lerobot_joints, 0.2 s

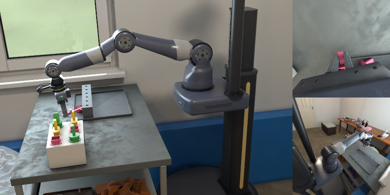R joints 0 81 21 -1 84 -8, 716 3 42, -10 -1 -99, 15 -99 0, 19. Torso joints 519. Base. Camera 619 1528 683, -18 -91 -36, -98 21 -4
{"j1.pos": -0.4, "j2.pos": 80.6, "j3.pos": 21.2, "j4.pos": -0.6, "j5.pos": 84.0, "j6.pos": -7.9, "grip.pos": 17, "t1.pos": 518.6, "forward.pos": 0.0, "left.pos": 0.0, "turn_left.pos": 0.0}

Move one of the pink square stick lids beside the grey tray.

{"j1.pos": -0.4, "j2.pos": 80.3, "j3.pos": 21.1, "j4.pos": -0.8, "j5.pos": 82.4, "j6.pos": -12.9, "grip.pos": 0, "t1.pos": 518.6, "forward.pos": 0.0, "left.pos": -0.1, "turn_left.pos": 0.0}
